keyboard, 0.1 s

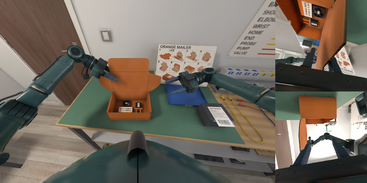R 172 329 360, -95 23 -20, 25 17 -95, 62. L -119 305 418, 79 61 -1, 0 1 100, 35. Base. Head 0 45. Camera 1355, 0 71 71, 100 0 0

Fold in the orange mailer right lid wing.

R> d1 r1 w21 k4 e4 j4
